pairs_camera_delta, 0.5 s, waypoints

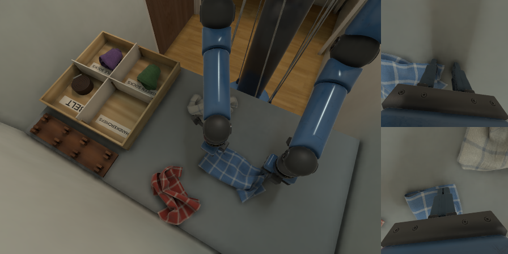R 88 74 723, 7 31 95, 58 -79 21, 2. L 287 170 691, 4 37 93, 81 53 -25, 36. Base. Camera 731, -4 -37 -93

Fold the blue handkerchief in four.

R: position x=+0 y=+0 z=+0 grip=-2 | L: position x=+5 y=+3 z=-3 rotation rx=-0.1 ry=+0.0 rz=-0.1 | base forward=+0 left=+0 turn_left=+0.0
